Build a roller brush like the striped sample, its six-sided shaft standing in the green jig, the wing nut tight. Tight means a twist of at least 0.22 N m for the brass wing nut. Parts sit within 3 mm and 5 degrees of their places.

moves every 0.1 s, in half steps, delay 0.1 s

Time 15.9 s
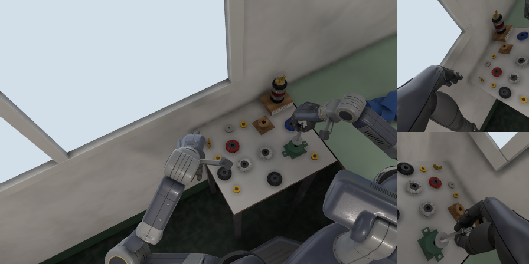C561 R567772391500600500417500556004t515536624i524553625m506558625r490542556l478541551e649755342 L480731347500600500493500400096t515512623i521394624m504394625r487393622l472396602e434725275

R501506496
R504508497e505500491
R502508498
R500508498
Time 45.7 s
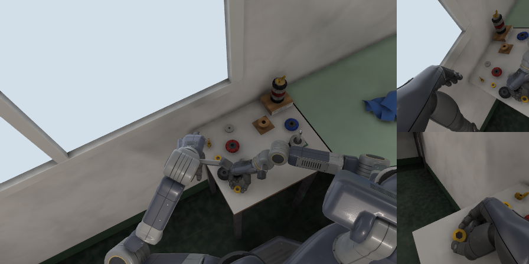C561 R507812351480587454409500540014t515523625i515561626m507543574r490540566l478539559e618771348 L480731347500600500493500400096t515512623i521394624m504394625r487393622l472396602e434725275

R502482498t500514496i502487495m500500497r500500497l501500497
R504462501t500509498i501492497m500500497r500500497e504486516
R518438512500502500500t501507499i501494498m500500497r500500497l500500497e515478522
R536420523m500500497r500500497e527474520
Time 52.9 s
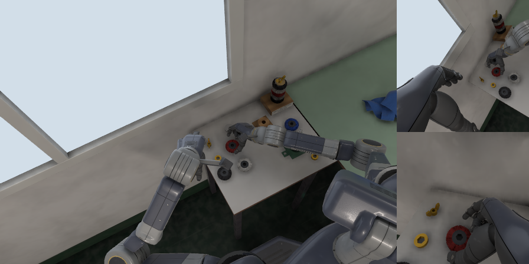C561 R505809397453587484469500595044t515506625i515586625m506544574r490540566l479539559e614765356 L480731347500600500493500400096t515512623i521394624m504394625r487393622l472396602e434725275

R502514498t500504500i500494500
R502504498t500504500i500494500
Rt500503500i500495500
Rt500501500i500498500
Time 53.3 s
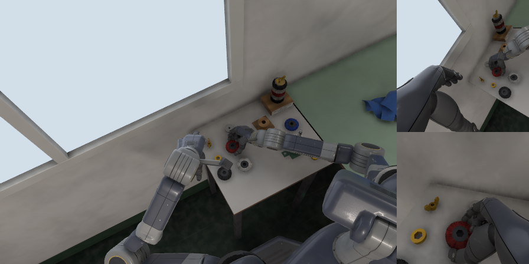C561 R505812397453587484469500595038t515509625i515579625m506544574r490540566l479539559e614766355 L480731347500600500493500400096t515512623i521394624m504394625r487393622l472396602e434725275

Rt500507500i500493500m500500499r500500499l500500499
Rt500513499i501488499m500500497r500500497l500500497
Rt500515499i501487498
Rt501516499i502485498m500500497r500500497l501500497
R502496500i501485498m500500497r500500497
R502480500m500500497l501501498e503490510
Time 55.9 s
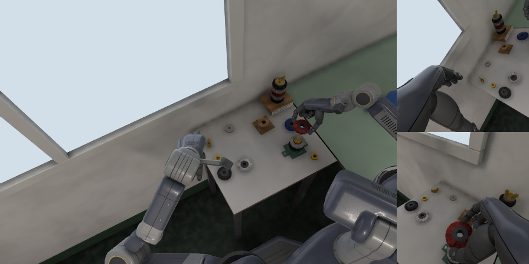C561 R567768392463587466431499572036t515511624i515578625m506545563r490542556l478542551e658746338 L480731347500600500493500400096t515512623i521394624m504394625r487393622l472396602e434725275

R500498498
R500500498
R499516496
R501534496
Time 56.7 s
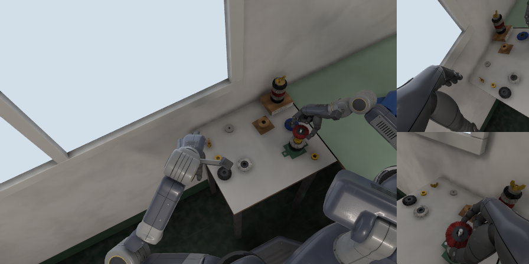C561 R567780391464587466431500572036t515510624i515578625m506545563r490543556l478542551e656752335 L480731347500600500493500400096t515512623i521394624m504394625r487393622l472396602e434725275

R500556498
R502548498
R501526496
R500506498
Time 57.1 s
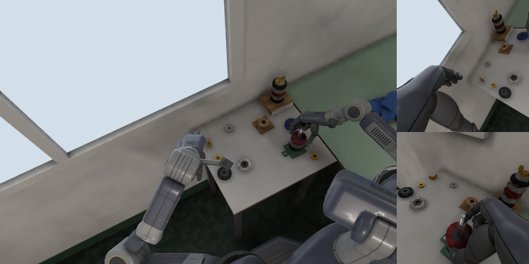C561 R567790391464587466431500572036t514510624i515578625m506545563r490543556l478542551e655756332 L480731347500600500493500400096t515512623i521394624m504394625r487393622l472396602e434725275

R500500498
hold
Rt501512500i501489499
R500496498t500504500i500496500
R502492500t500499500i500501500
R505470503t500498500i500502500
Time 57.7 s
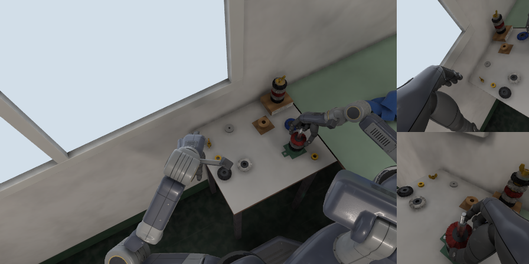C561 R567790391464587466431500572037t514510624i515579625m506545563r490543556l478542551e654756332 L480731347500600500493500400096t515512623i521394624m504394625r487393622l472396602e434725275

R507444507500498500500t500497500i500503500e511470523
R497418505500492498500t500496500i500504500e510454541
R480400501502488498500t500496500i500508500m500499505r500498503l500498504e502446556
R459400496504484497500t500498500m500499506r500497504l500499503e492444568
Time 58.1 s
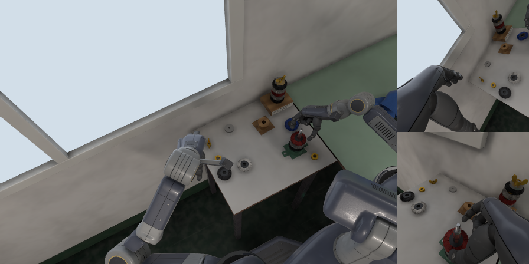C561 R567776393466587465428500570043t514506624i515583625m506545563r490543556l478542551e656747340 L480731347500600500493500400096t515512623i521394624m504394625r487393622l472396602e434725275

R442408492502484498500t501500500m500500506r500498506l501498505e478444574
R426420490502484500500m500500506l501499503e461448578
R413434488502484500500m500499505e452452576
R403452486502484500500r500500502l500500502e434458576
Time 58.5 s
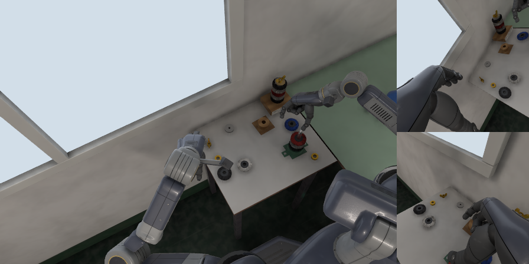C561 R556759392471588463421500562046t515505624i515588625m506544570r490540562l478539556e652738352 L480731347500600500493500400096t515512623i521394624m504394625r487393622l472396602e434725275

R397468485504484499500m500500502r500500502e425466569
R393484483504484499500r500500502l500500502e420476560
R393498483504484499500r500500502e411484553
R395516485504484499500l501500502e407492544
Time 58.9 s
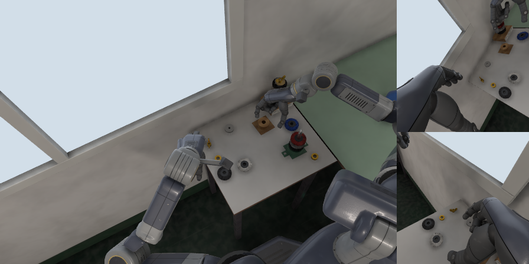C561 R533751389477589461414500551046t515505624i515588625m506544574r490540564l478539558e637730368 L480731347500600500493500400096t515512623i521394624m504394625r487393622l472396602e434725275

R399530484504484499500e406498534
R405544485504484499500e408508523
R411560487504484499500e413520513
R421574487504484499500e420528503
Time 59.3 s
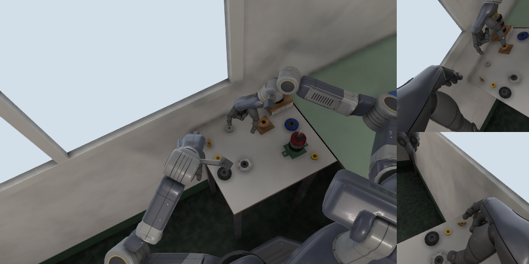C561 R508759386485591461407500538046t515505624i515588625m506544574r490540566l479539560e612730377 L480731347500600500493500400096t515512623i521394624m504394625r487393622l472396602e434725275

R432582488504486499500e429532496
R446592490504486501500e438542489
R458598492504484501500e443542484
R469602494504484499500e447540481
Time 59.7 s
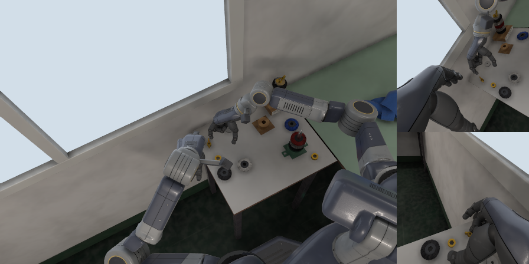C561 R495775384489591461404500528046t515505624i515588625m506544574r490540566l479539560e600736376 L480731347500600500493500400096t515512623i521394624m504394625r487393622l472396602e434725275

R479602497504484499500e454542476
R490586497504488501500e465536479
R498564498504492501500e478524485
R502534498
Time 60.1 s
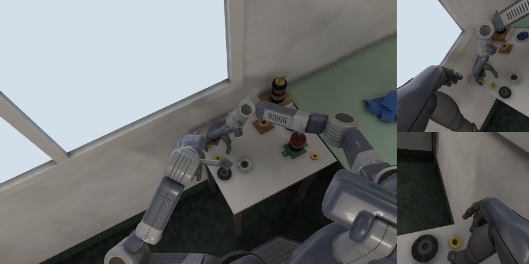C561 R489799384494592462401500515046t515505624i515588625m506544574r490540566l479539560e589746371 L480731347500600500493500400096t515512623i521394624m504394625r487393622l472396602e434725275

R502508498502498500500
hold
hold
R502498500
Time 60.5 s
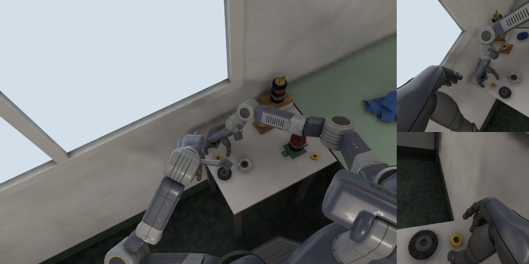C561 R489802384495593463401500514046t515505624i515588625m506544574r490540566l479539560e589746371 L480731347500600500493500400096t515512623i521394624m504394625r487393622l472396602e434725275

hold
R502504500t500505500i500495500
R502512500
R502518498t500505500i500495500
R502520498t500504500i500495500
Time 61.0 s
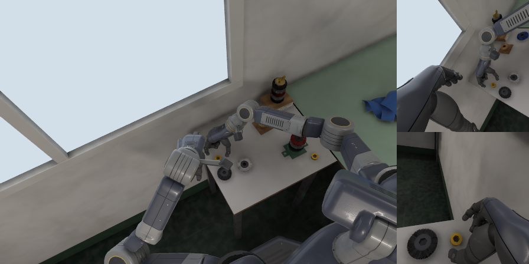C561 R489804384495593463401500514039t515510624i515583625m506544574r490540566l479539560e588747370 L480731347500600500493500400096t515512623i521394624m504394625r487393622l472396602e434725275

R502520498t500504500i500495500
R502516498t500504500i500495500
R502514500t500504500i500495500
R502514500t500504500i500495500
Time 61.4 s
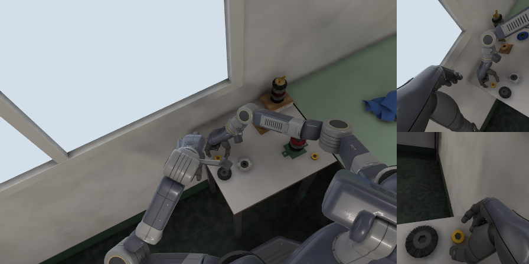C561 R489808384495593463401500514032t515514624i515578625m506544574r490540566l479539560e587749369 L480731347500600500493500400096t515512623i521394624m504394625r487393622l472396602e434725275

R502512498t500504500i500495500
R502510498t500504500i500495500
R502508498t500504500i500495500
R502506500t500504500i500494500
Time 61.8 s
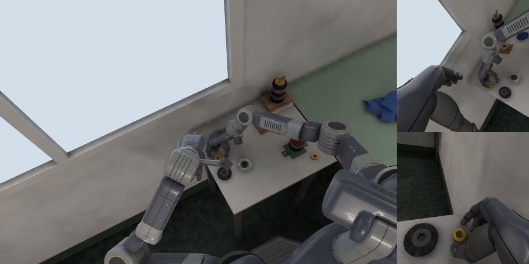C561 R489811384495593463401500514023t515519624i515571626m506544574r490540566l479539560e586750368 L480731347500600500493500400096t515512623i521394624m504394625r487393622l472396602e434725275

Rt500504500i500494500
R502500498t500504500i500494500
Rt500504500i500494500
Rt499504500i500494500
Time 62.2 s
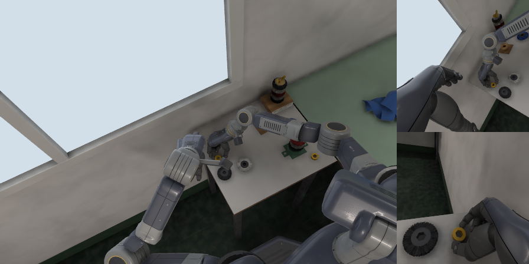C561 R489812384495593463401500514015t515524624i515564626m506544574r490540566l479539560e586750368 L480731347500600500493500400096t515512623i521394624m504394625r487393622l472396602e434725275

Rt500501500i500498499
Rt500506499i501493498m500500499r500500499l500500499
Rt501512497i502488496m500500497r500500497l500500497
R504488499t501513497i502488496
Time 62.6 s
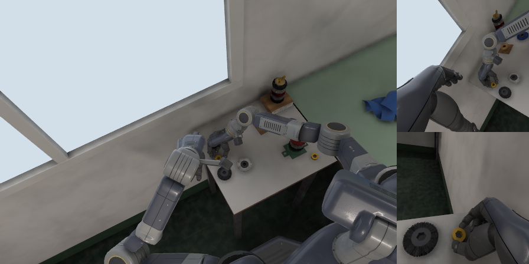C561 R489812384495593463401500514013t515525624i515562625m506544573r490540565l479539559e586750368 L480731347500600500493500400096t515512623i521394624m504394625r487393622l472396602e434725275

R506470499500502500500t501514497i502488496m500500497r500500497l501500497
R516446502500506502500t500509498i501492498m500500497r500500497
R539424503500514502500t501507499i501494499m500500497r500500497l500500498e564476523
R561416505498518500500t501508498i501493498m500500497r500500497l500500498e586472522
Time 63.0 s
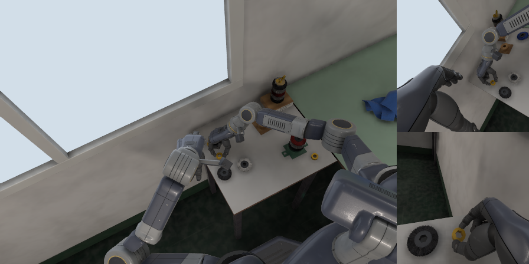C561 R492803384493593464402500517013t515525624i515562625m506544570r490540561l479539556e590749369 L480731347500600500493500400096t515512623i521394624m504394625r487393622l472396602e434725275

R578420507498520500500t501509498i502490497m500500497l500500498e591478513
R586430508500520500500t500511498i501489497m500500497r500501498l500501498e593482503
R590436507500518500500t501513497i502488496m500500497r500501498l500501498e592482495
R592442507498518498500t501514497i502487496m500500497e591484487
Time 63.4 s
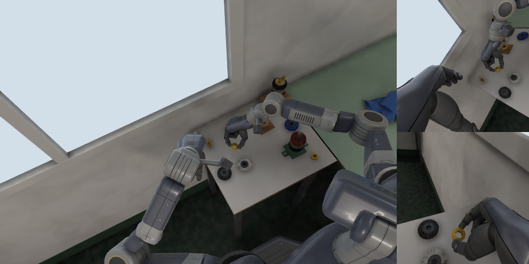C561 R511785386487593465406499534013t515525624i515562626m506544566r491541558l479540553e617743371 L480731347500600500493500400096t515512623i521394624m504394625r487393622l472396602e434725275

R596448508498520498500t501515496i502485495r499501498l500501499e590486479
R598454510498520500500m500501498l500501499e588488469
R600458510500518500500r499501499e585488461
R602462510500518500500r500502499l500501499e581490456
